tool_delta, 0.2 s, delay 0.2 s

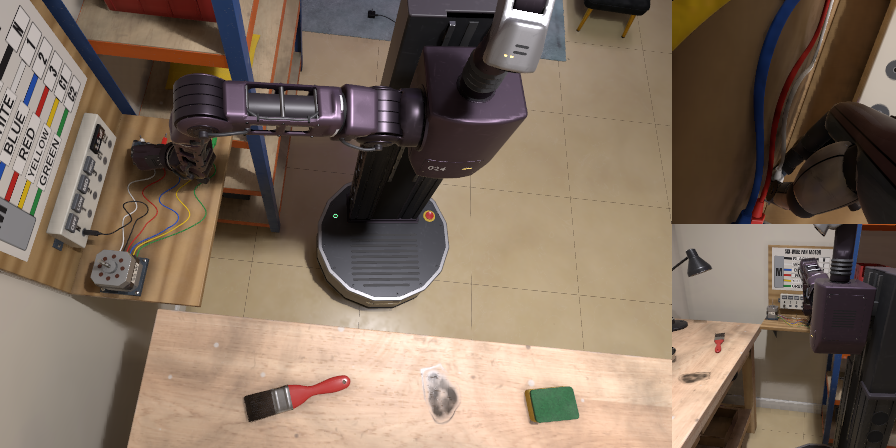R -406 989 527, -43 49 76, -87 1 -49, 0, tips 13 31 105, 13 48 107, 6 38 53, -8 36 47, -18 35 43. Base. Camera 998, 5 94 33, 100 -6 0

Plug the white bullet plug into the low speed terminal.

R488494483499500499500t501509497i502487496m500500500r500500499l500500500 B500500500
